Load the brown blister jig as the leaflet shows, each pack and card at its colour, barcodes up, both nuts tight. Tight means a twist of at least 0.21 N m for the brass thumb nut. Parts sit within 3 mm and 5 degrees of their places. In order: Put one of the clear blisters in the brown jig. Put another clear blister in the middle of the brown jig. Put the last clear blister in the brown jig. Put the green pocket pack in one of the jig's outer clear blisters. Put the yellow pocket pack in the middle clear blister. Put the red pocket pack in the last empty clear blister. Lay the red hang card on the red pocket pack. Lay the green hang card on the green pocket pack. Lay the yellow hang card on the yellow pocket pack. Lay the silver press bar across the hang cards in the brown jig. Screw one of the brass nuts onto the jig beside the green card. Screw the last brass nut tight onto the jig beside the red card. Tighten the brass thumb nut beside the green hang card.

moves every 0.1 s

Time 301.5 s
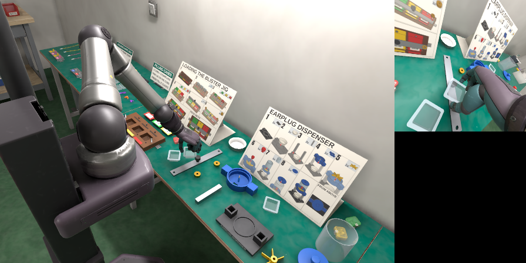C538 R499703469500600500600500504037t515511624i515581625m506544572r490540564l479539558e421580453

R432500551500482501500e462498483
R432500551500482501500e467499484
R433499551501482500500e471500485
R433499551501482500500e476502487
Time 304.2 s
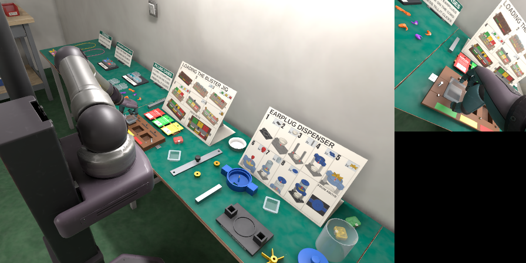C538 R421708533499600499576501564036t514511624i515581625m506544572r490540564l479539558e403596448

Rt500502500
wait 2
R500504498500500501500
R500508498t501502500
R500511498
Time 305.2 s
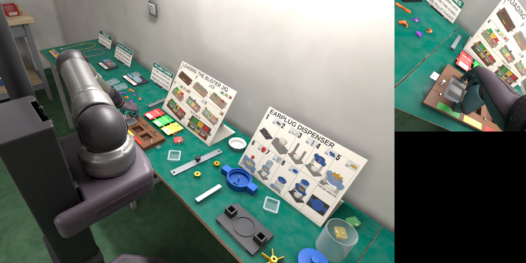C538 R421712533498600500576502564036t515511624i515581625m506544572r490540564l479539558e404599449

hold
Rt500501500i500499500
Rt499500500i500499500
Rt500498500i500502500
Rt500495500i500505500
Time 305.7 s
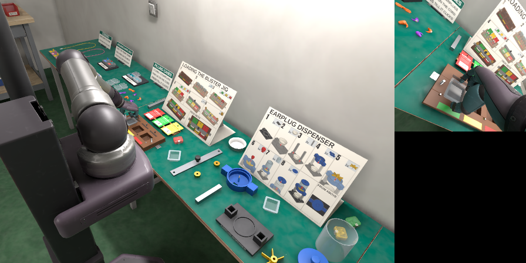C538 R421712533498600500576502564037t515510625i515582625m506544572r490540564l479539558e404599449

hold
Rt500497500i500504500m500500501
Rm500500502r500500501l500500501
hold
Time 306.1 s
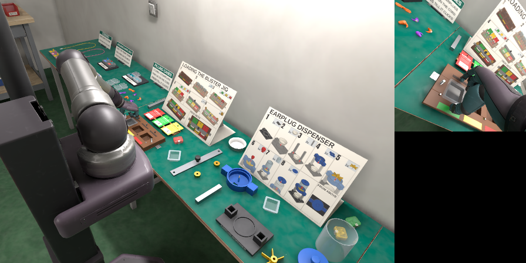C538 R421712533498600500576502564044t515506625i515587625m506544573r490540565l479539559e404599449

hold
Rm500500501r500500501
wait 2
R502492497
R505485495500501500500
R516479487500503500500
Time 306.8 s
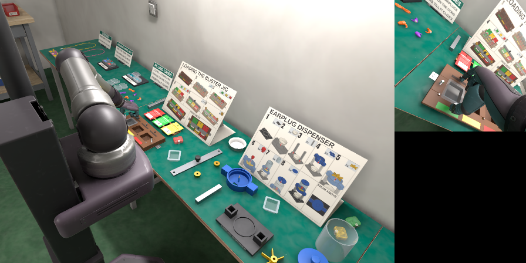C538 R421710533498600500577502564044t515506625i515587625m506544574r490540566l479539559e404597448

R529480478500505500500
R544485467500507500500
R555490459500508500500
R563494453500510499500
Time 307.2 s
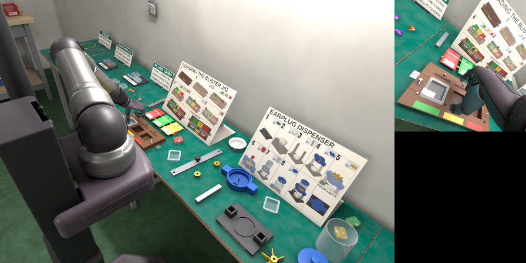C538 R433705524497600500581502559044t515506625i515587625m506544574r490540566l479539559e403587447

R567497450500511499500
R568499450500512499500
R568499450500513500500
R568499450499513500500
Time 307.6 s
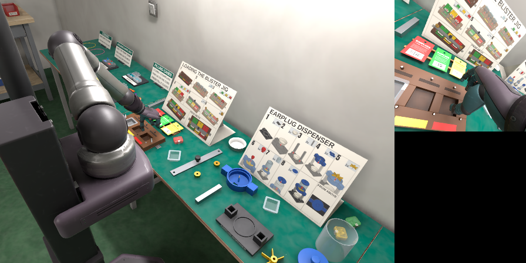C538 R454705508498600501588501548044t515506625i515587625m506544574r490540566l479539559e404583446

R569499449499514500500
R568499449500514499500
R568499449500514499500
R568499450500514499500
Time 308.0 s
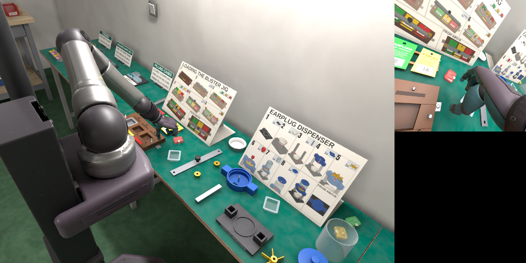C538 R477705491498600501594501534044t515506625i515587625m506544574r490540566l479539559e409582449

R568499450500515500500
R568499450500515500500
R568499450500515500500
R567499449500515499500
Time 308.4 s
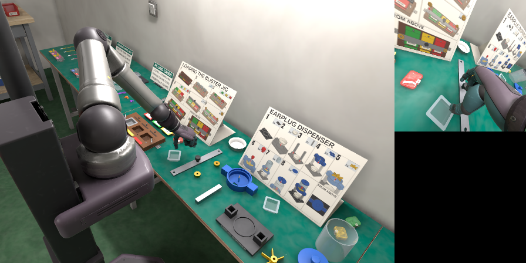C538 R499705474498600501598501518044t515506625i515587625m506544574r490540566l479539559e422582454

R567499449500515499500
R567499449500514499500
R568499449499514500500
R568499450499514500500e564504507
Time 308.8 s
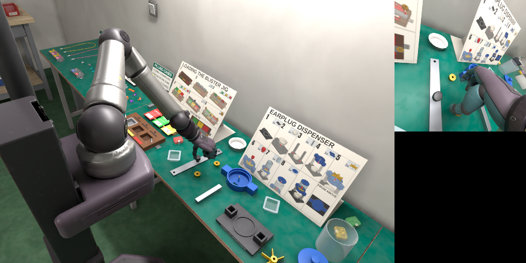C538 R520705457499600501600501501044t515506625i515587625m506544574r490540566l479539559e440583458

R568499450500514500500e565504503
R567499450500514499500e567505498
R567500449500514499500e570503493
R568499449500513499500
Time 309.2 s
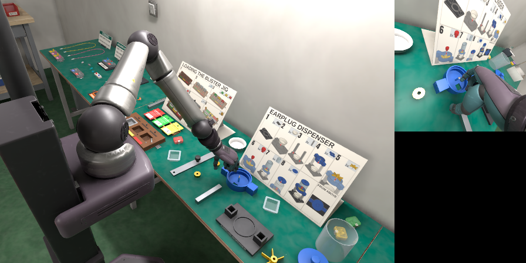C538 R542705441499600500599501485044t515506625i515587625m506544574r490540566l479539559e462584457

R568499450500513499500
R566499450500512500500
R563499452500511500500
R558499456500510500500
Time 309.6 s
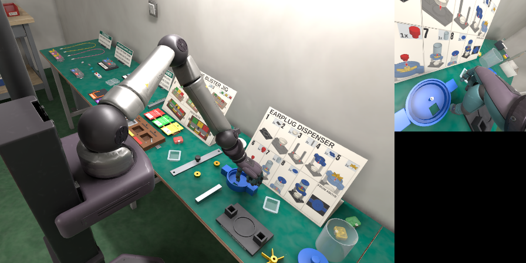C538 R564705424499600500596501472044t515506625i515587625m506544574r490540566l479539559e487583449

R552500461500508499500
R543502467500507499500
R535504473500505499500
R525506480500504500500
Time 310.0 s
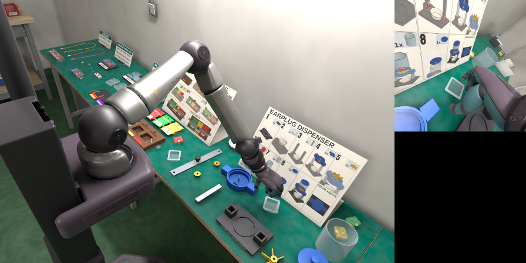C538 R579705413500600500593500464044t515506625i515587625m506544574r490540566l479539559e502584439

R517508487500503500500
hold
hold
R500501499
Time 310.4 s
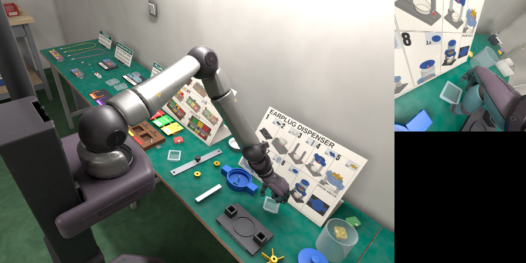C538 R583708409500600500592500461044t515506625i515587625m506544574r490540566l479539559e507585436

hold
hold
hold
R500499499
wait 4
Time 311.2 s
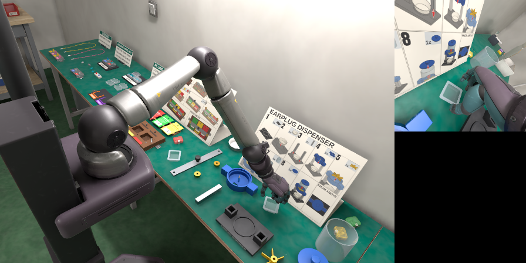C538 R583708409500600500592500461044t515506625i515587625m506544574r490540566l479539559e507586436

R500505499
R500511499
R501518498
R501520498
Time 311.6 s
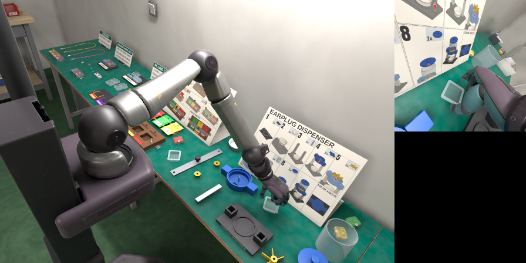C538 R584712409500600500592500461044t515506625i515587625m506544574r490540566l479539559e507589436

R501519498
R500514499
R500509499
hold
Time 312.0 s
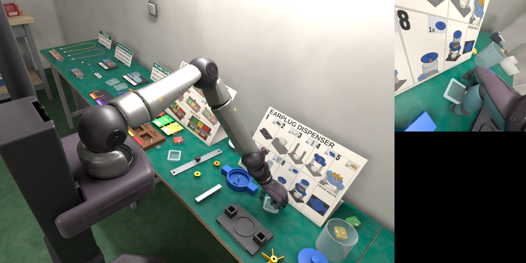C538 R584716409500600500592500461044t515506625i515587625m506544574r490540566l479539559e508594436

R499501499
hold
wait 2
Rt500505500i500495500
Rt500511500
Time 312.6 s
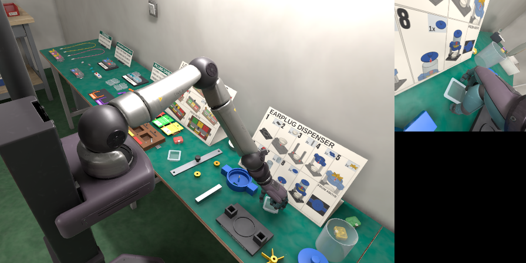C538 R584716409500600500592500461041t515508625i515585625m506544574r490540566l479539559e508595437

Ri500495500
Rt500503500i500495500
Rt500498500i500498500
Rm500500499r500500499l500500499
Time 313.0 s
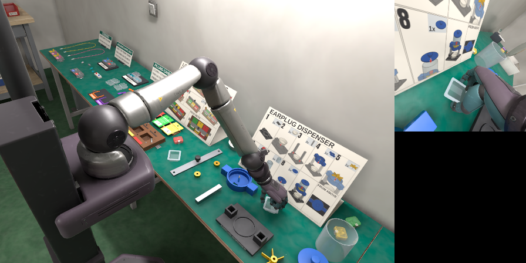C538 R584716409500600500592500461037t515511625i515582625m506544574r490540566l479539559e508595437

hold
Rt500501500i500498500m500500498r500501498
hold
Rt500502500
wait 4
R499500499
hold
hold
R499492500
R497483501
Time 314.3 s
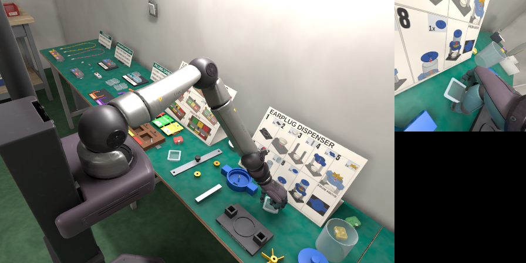C538 R584716409500600500592500461037t515511625i515582625m506544572r490541564l479539558e508594437

R490471506500498500500
R479465513500496500500
R463465524500493500500
R449470534500490500500
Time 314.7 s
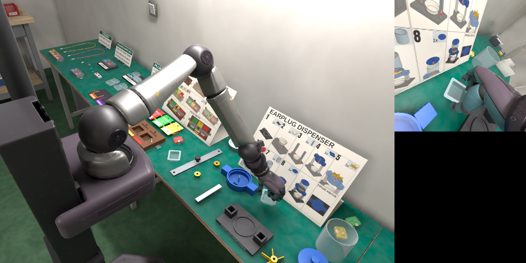C538 R578706413500600500593500464037t515511625i515582625m506544572r490541564l479539558e502585440

R438479542500488500500
R433486545500487500500e428491534
R431492546500487500500e424498531
R430496546500486500500e422501526
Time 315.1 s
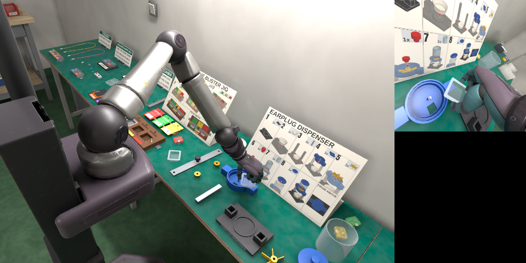C538 R558701428500600500598500478037t515511625i515582625m506544572r490541564l479539558e479580451

R430498546500486501500e423501519
R430499546500485501500e423501513
R430500546500485501500e426500506
R430500546500484500500e428499500
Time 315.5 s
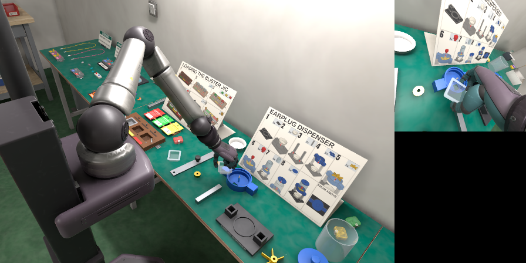C538 R535700444500600500600500494037t515511625i515582625m506544572r490541564l479539558e454581458

R430500546500484500500e430498495
R430500546500484500500e433497491
R430500547500484501500e437496487
R430500546500484501500e443496484
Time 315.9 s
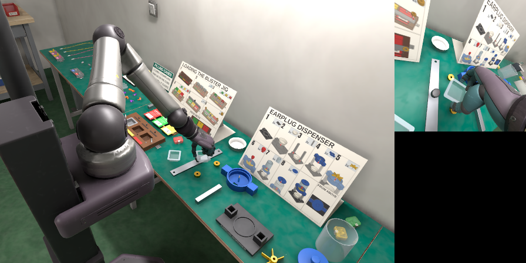C538 R513700460500600500599500512037t515511625i515582625m506544572r490541564l479539558e431580456

R430500547500484501500
R430499546501484500500
R430499547501484500500
R429499547501484501500
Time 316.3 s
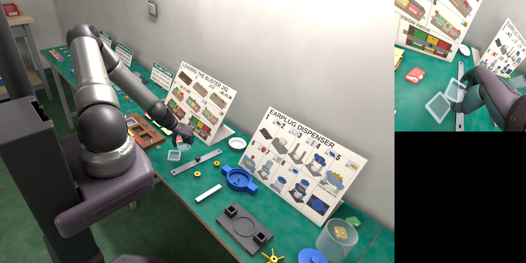C538 R491700477500600500595500530037t515511625i515582625m506544572r490541564l479539558e414579450

R430499547500485501500
R430499546500485501500
R430499546500485500500
R430500546500485500500
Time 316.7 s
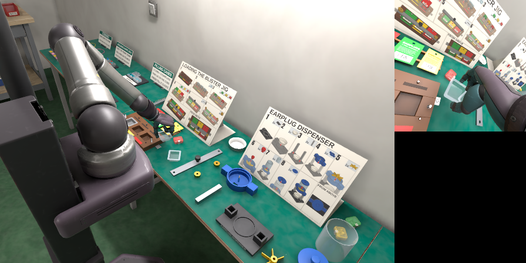C538 R468700493499600500589501546037t515511625i515582625m506544572r490541564l479539558e405577445

R431500546500487500500
R434501544500488501500
R440503540501489501500
R447506535501491500500e495514501
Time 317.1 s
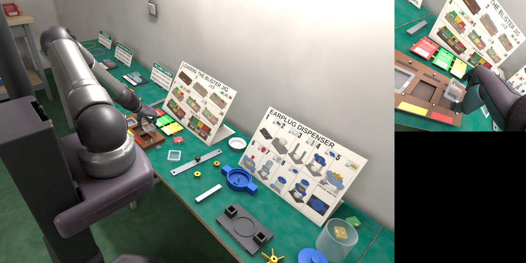C538 R446701509499600499581501558037t515511625i515582625m506544572r490541564l479539558e400579443

R457511528501492500500e497517503
R467515521500494500500e499520505
R480517513
R489516507
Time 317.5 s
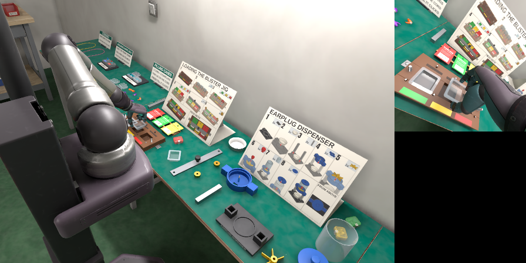C538 R434705517499600499576501565037t515511625i515582625m506544572r490541564l479539558e399585444

R495511502
R498506500
hold
hold
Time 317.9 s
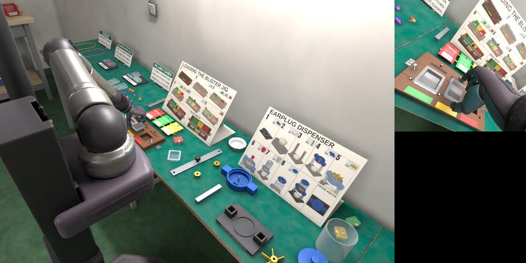C538 R433708518499600499576501565037t515511625i515582625m506544572r490541564l479539558e399588444

hold
hold
hold
R501499499
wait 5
R500504499
R501508499500499501500
R501511499
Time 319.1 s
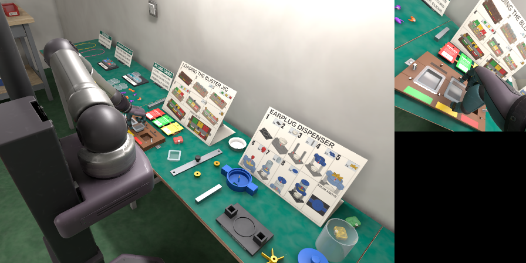C538 R433710518499600499576501565037t515511625i515582625m506544572r490541564l479539558e399589444

R501509499
R500506499
hold
hold
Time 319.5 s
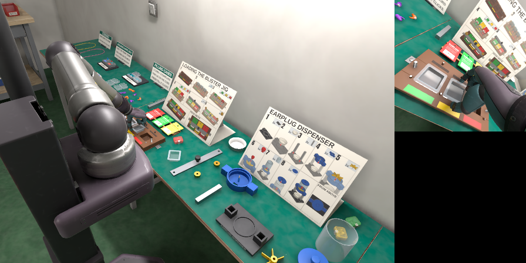C538 R433712519498600499576502566037t515511625i515582625m506544572r490541564l479539558e399591445

hold
hold
Rt500501500i500499500
Rt500499500i500501500
Rt500496500i500504500
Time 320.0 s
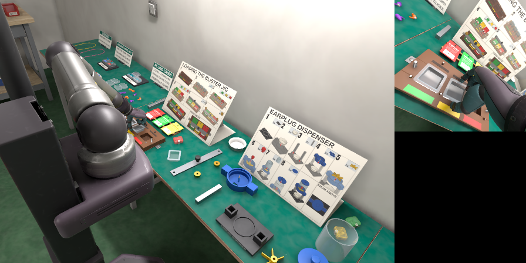C538 R433712519498600499576502565037t515510625i515582625m506544572r490541564l479539558e399591445

Rt500495500i500504500
Rt500497500i500504500
Rm500500501r500500501l500500501
Rm500500502
Rr500500502
hold
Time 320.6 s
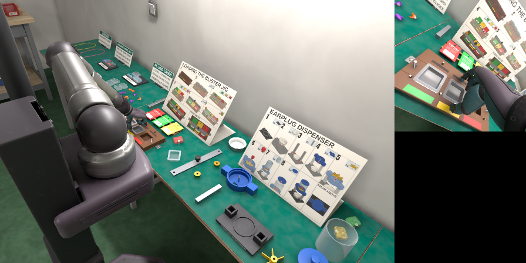C538 R433712518498600499576502565043t515507625i515587625m506544574r490541566l478539559e399591445

hold
R502493497
R507487493501498500500
R518485484501493500500
R531487473501488500500
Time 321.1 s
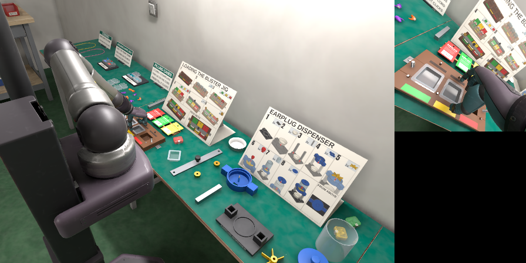C538 R435709517498600500574501567043t515507625i515587625m506544574r490541566l478539559e399588444

R546492460500486499500
R556495451500487499500
R563498446500498499500
R564499444500512500500
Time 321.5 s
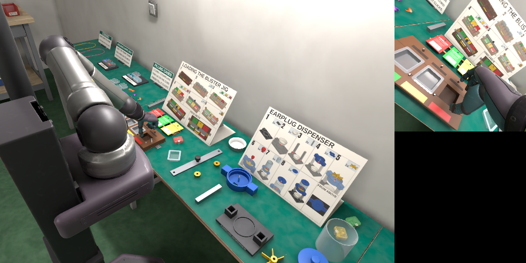C538 R451708502499600500565501576043t515507625i515587625m506544574r490541566l478539559e397586443

R560499448500528500500
R554499454500539499500
R547499459500545499500
R542499463500546499500
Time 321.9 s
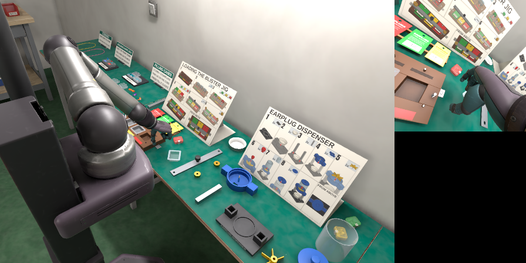C538 R470708486499600500588500548043t515507625i515587625m506544574r490541566l478539559e400586445

R537499467500543499500e522494513
R532500471500538500500e525493514
R525500477499529500500e522496512
R518499484499520500500e517498509
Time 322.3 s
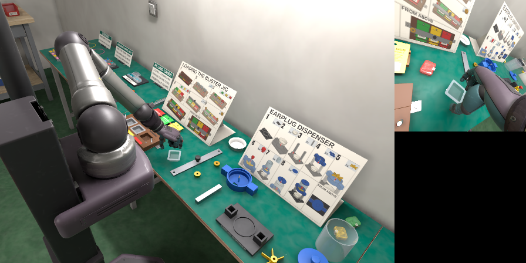C538 R481708476500600501600500505043t515507625i515587625m506544574r490541566l478539559e408584449

R510499490499511500500
hold
R502499497500502500500
hold
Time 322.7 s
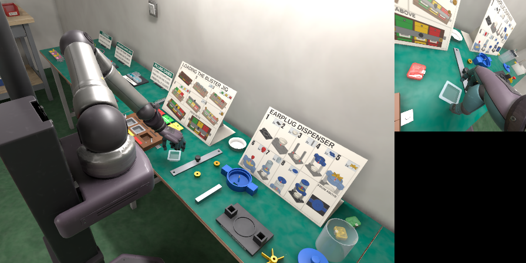C538 R483708474500600500600500495043t515507625i515587625m506544574r490541566l478539559e410583450

hold
hold
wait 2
R500505499
R500511499
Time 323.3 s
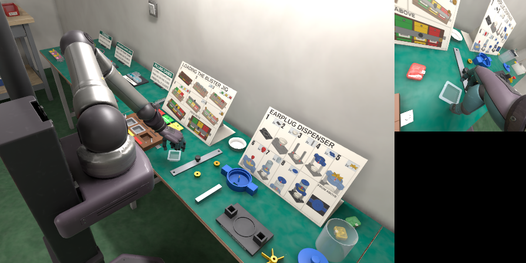C538 R483708474500600500600500495043t515507625i515587625m506544574r490541566l478539559e410584450

R500518499
R500521500
R500520500
R500515499
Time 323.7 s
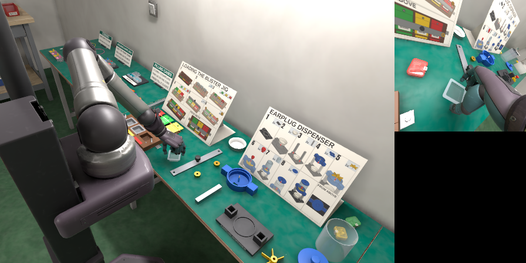C538 R483715474500600500600500495043t515507625i515587625m506544574r490541566l478539559e410590451

R500509499
hold
hold
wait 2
Rt500510500i500495500
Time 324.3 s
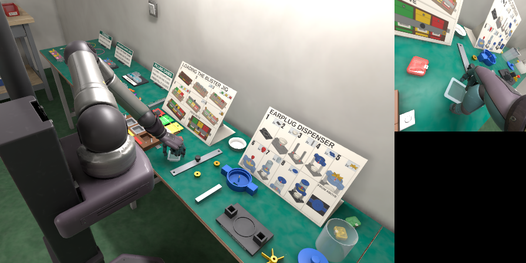C538 R483717474500600500600500495043t515507625i515587625m506544574r490541566l478539559e410592452

hold
Ri500495500
Rt500498500i501498500
Rm500500499r500500499
